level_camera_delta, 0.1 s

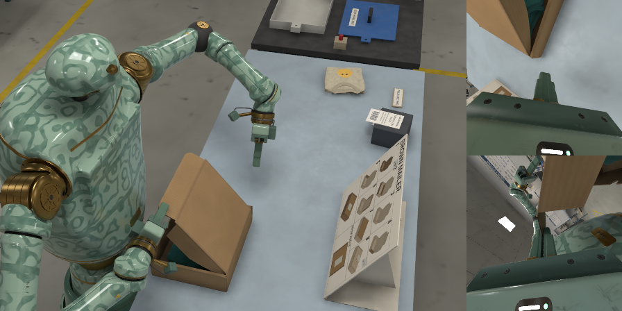R -192 1119 1069, 28 0 96, -43 89 12, 2. L 52 1211 1343, -13 88 -45, 8 46 88, 0. Base. Camera 1366, -1 66 75, 100 1 0

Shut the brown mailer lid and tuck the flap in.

R498506501498500497498 L500500500500500500501 B500500500
